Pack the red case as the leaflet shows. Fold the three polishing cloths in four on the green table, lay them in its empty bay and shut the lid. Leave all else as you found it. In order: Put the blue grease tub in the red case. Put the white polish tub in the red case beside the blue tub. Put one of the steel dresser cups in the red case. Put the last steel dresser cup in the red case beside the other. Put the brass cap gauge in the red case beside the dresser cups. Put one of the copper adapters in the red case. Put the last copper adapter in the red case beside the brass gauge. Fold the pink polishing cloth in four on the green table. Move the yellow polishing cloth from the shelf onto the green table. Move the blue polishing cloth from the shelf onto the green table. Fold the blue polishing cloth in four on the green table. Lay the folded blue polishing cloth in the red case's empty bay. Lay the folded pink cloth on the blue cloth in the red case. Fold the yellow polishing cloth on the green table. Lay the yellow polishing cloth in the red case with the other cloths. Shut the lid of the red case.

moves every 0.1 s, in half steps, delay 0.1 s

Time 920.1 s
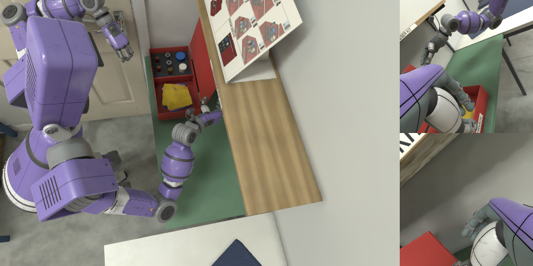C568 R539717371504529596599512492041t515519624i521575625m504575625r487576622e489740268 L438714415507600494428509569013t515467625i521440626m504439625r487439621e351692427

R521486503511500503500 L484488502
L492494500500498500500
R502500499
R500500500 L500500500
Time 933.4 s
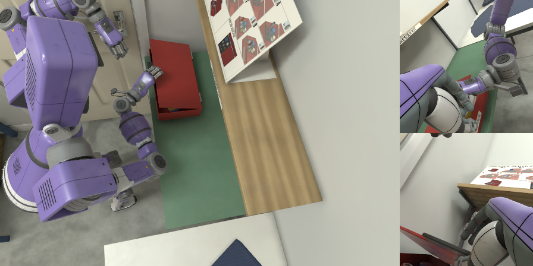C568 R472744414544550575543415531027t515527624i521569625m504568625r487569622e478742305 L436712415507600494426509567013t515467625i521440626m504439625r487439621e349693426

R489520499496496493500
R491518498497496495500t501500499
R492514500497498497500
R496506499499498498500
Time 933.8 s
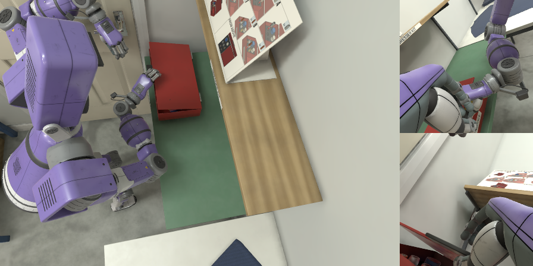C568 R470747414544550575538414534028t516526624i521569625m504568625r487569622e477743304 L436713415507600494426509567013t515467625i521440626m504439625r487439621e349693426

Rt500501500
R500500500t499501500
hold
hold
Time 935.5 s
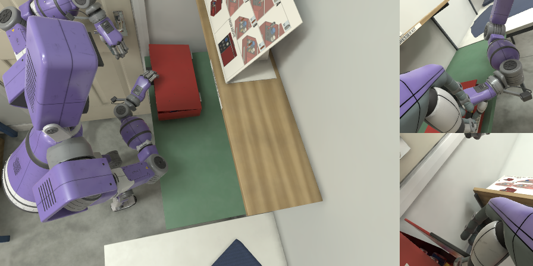C568 R468751414544550574530414541028t514525625i521569625m504568625r487569622e479743303 L436713415507600494426509567013t515467625i521440626m504439625r487439621e349693426

R498506499498498499500
R498508501498498499500
R500506500t501502500e505496503
R500506500
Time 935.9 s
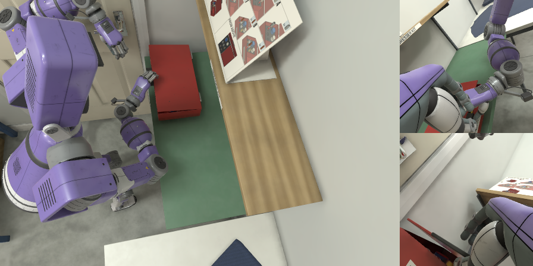C568 R468752414544550574528414542028t515525625i521569625m504568625r487569622e479742303 L436713415507600494426509567013t515467625i521440626m504439625r487439621e349693426

R500506500
R500506500t500501500
R500506500
R500508500
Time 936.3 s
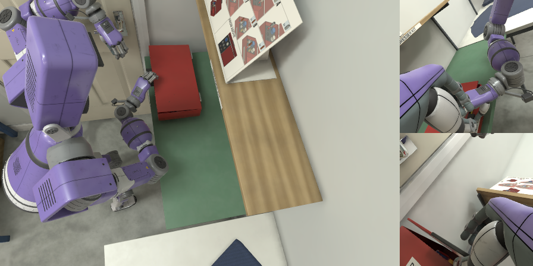C568 R468753414544551574528414542028t515525625i521569625m504568625r487569622e479743303 L436712415507600494426509567013t515467625i521440626m504439625r487439621e349693426

R500506500t500502499
R500506500
R500506500
R500508500
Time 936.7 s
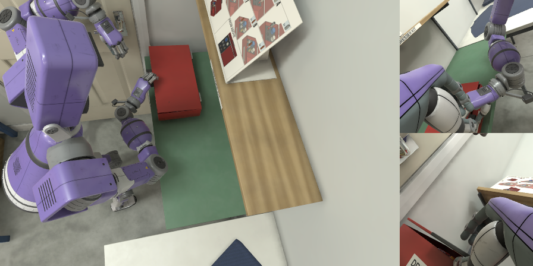C568 R468755414544551574528414542028t515526624i521569625m504568625r487569622e478743303 L436712415507600494426509567013t515467625i521440626m504439625r487439621e349693426

R500508500
R502506499t500501500
R502506499
R500506500
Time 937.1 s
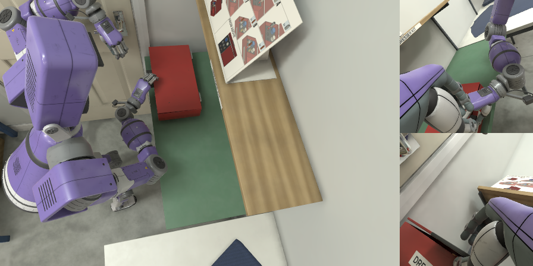C568 R468757414544551574528414542028t516525624i521569625m504568625r487569622e478743303 L436712415507600494426509567013t515467625i521440626m504439625r487439621e349693426

R500506500
R500506500
Rt499502500
R500502500
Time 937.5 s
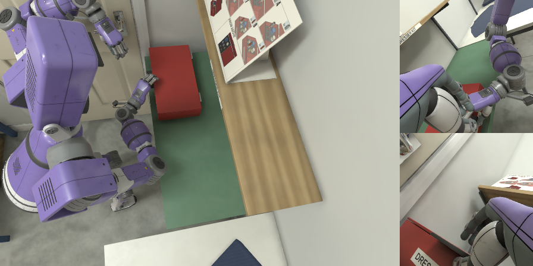C568 R468758414544551574528414542028t516525624i521569625m504568625r487569622e477744303 L436712415507600494426509567013t515467625i521440626m504439625r487439621e349693426

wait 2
Rt499500499i500501500m500501500r500501500
Rt499494500i500507500m500507501r500507500
R500502500t499489500i500509500m500509501r500509500
Rm500507500
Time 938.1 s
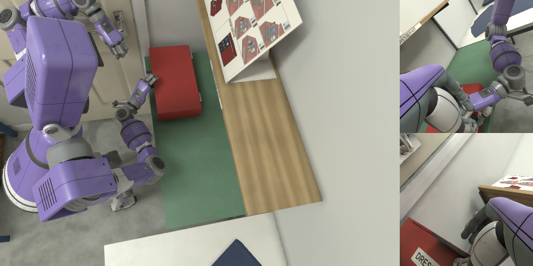C568 R468758414544551574528414542043t514518624i521576625m504576626r487577622e477744303 L436712415507600494426509567013t515467625i521440626m504439625r487439621e349693426

Rt500495500
Rt501499500
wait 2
R500502500t500501500
hold
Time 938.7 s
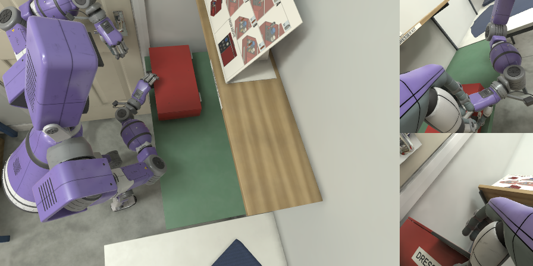C568 R468758414544551574528414542047t515515624i521578625m504578625r487578622e477744303 L436712415507600494426509567013t515467625i521440626m504439625r487439621e349693426

R498504499
hold
R498502501
hold
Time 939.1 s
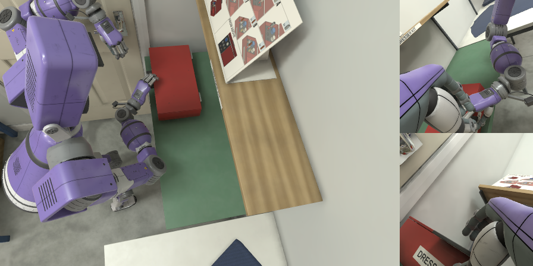C568 R467759414544551574528414542046t515516624i521578625m504578625r487578622e477744303 L436712415507600494426509567013t515467625i521440626m504439625r487439621e349693426

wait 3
R500502500
R500504500
R500506500
R500508500
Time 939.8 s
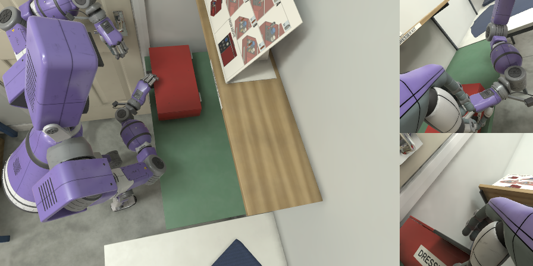C568 R467760414544551574528414542046t515516624i521578625m504578625r487578622e476744303 L436712415507600494426509567013t515467625i521440626m504439625r487439621e349693426

R500508500
R500506500
R500506500
R500506500e501498504
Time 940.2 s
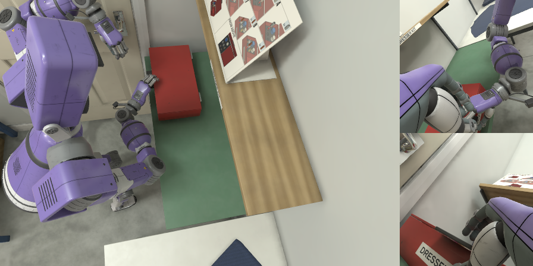C568 R467761414544551574528414542046t515516624i521578625m504578625r487578622e476745303 L436712415507600494426509567013t515467625i521440626m504439625r487439621e349693426

R500506500e501498504
R500506500e499500502
R500506500e498500501
R500506500
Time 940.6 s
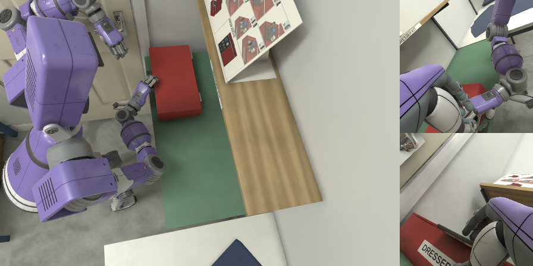C568 R467762414544551574528414542046t515516624i521578625m504578625r487578622e476745303 L436712415507600494426509567013t515467625i521440626m504439625r487439621e349693426

R500506500
R499508498
R499508498
hold
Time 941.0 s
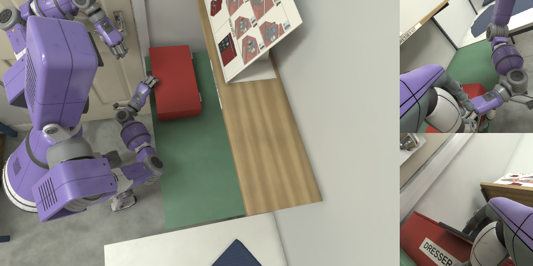C568 R467764414544550574528414542048t515516624i521579625m504579625r487578622e475745303 L436712415507600494426509567013t515467625i521440626m504439625r487439621e349693426

R500506500
Ri500498500
Rm500498500
Ri500497500m500497500
hold
Rm500496500
R500502500i500496500
R500498500m500496500
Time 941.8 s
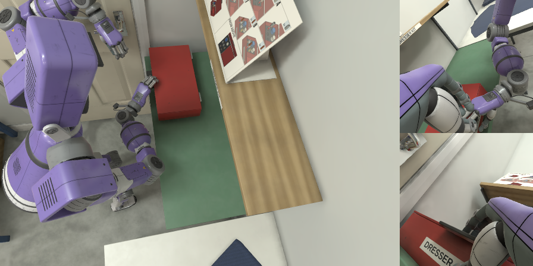C568 R467764414544550574528414542048t515516624i521579626m504579626r487579622e475745303 L436712415507600494426509567013t515467625i521440626m504439625r487439621e349693426

R499494498
R497488495m500496499
R491486490
R486486485i500501500m500501500
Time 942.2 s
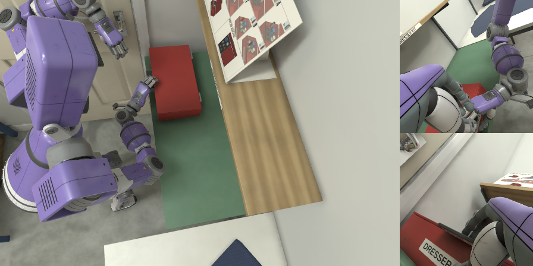C568 R466762413544551574528414542044t515516624i521576626m504575625r487578622e476745302 L436713415507600494426509567013t515467625i521440626m504439625r487439621e349693426

R483490482i500502500
R478494479m500502500e500504492
R475496476
R475498474m500501500
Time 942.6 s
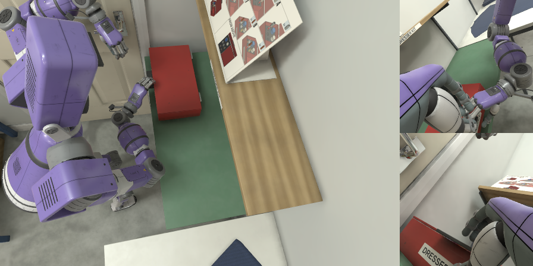C568 R462760409544551574528414542046t515516624i521577626m504577625r487578622e476746300 L436713415507600494426509567013t515467625i521440626m504439625r487439621e349693426

R476498473
R477496475
R483496482
hold
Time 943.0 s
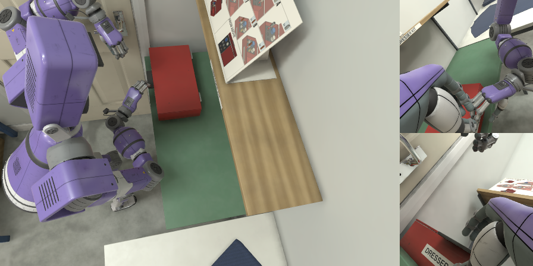C568 R457759403544551574528414542046t515516624i521577626m504578625r487578622e474748297 L436712415507600494426509567013t515467625i521440626m504439625r487439621e349693426

hold
hold
R495490487t500499500i500501500m500501500r500501500 Li500499500
R489478472t500493500i500507500m500507500r500506500e507500488 Lt500506500i500493500m500494500r500494500
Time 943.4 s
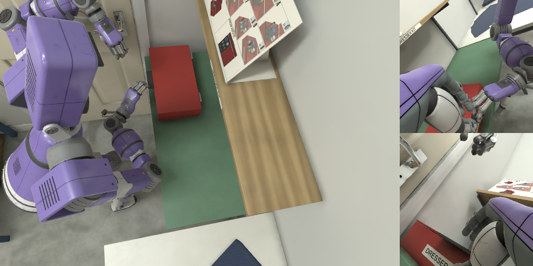C568 R456759403544551574528414542046t515516624i521577626m504578625r487578622e474749296 L436713415507600494426509567013t515467625i521440626m504439625r487439621e349693426

R489472466502500499500t500488500i500512500m500512500r500512500e511498485 Lt500512500i500488500m500489500r500489500
R493468467t500484500i500516500m500516500r500516500e512498482 Lt500516500i500484500m500484500r500489500
R495466466t500483500i500517500m500517500r500514500e511498480 Lt500517500i500483500m500483500r500487500
R497466464r500511500e513498480 Lt500517500i500483500m500483500r500485501
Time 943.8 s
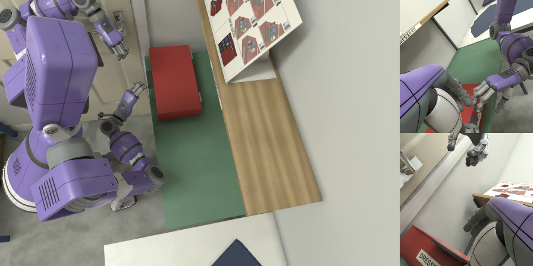C568 R454753395544550575528413542076t515501625i521593626m504593625r487593622e477748292 L436713415507600494426509567041t515481625i521425626m504425625r487428622e349693426

R500464467498500501500e514496482 Lt500518500i500483500m500483500r500482501
R505460470497500503500e514494484 Lt500518500i500483500m500483500r500479500
R507454471495500505500e517490485 Lt500513499i500490500m500488500r500485499
R509452473493500506500e518488489 Li500495499
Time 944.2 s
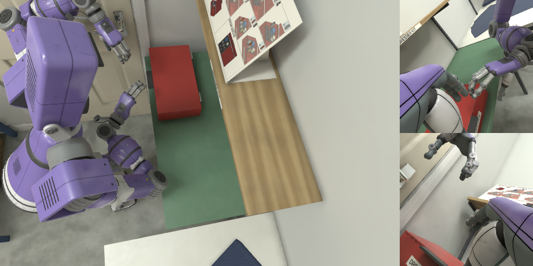C568 R455743387543553573530415544093t515493624i521601626m504601625r487601622e480747288 L436712415507600494426509567090t515506625i521400626m504401625r487401622e349693426

R512448476492498508500e519486493 Lr500497499
R512450476492498508500e519486495 Lr500499500
R510452477493500506500e516488498 Li500499500
R510456477493500506500e515488500
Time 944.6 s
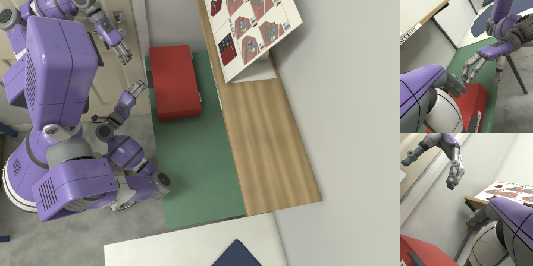C568 R456734383539559571534419548093t515493624i521601626m504601625r487601622e484744287 L436713415507600494426509567093t515507624i521399625m504399625r487398622e349693426

R508466483495500505500e513490501
R505478488497500503500
R503490495
hold
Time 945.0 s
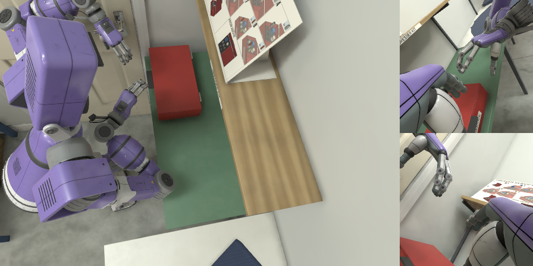C568 R458728379537562569536422551093t515493624i521601626m504601625r487601622e486742287 L436712415507600494426509567093t515508624i521399625m504399625r487398622e349693426

hold
hold
hold
hold
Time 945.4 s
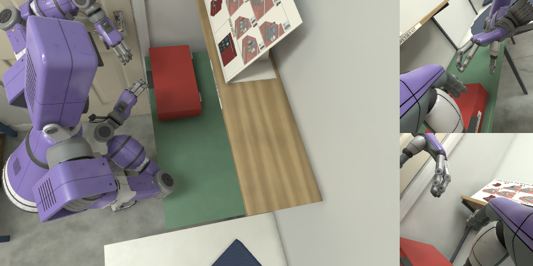C568 R458728379537562569536422551093t515493624i521601626m504601625r487601622e486742287 L436713415507600494426509567093t515508624i521399625m504399625r487398622e349693426

hold
hold
hold
hold
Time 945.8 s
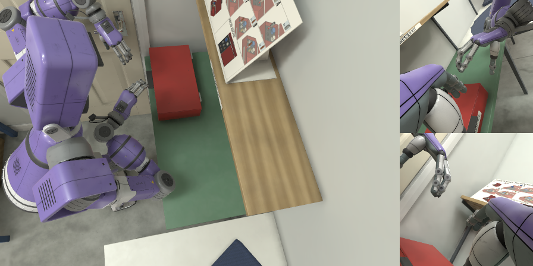C568 R458728379537562569536422551093t515493624i521601626m504601625r487601622e486742287 L436712415507600494426509567093t515508624i521399625m504399625r487398622e349693426

done
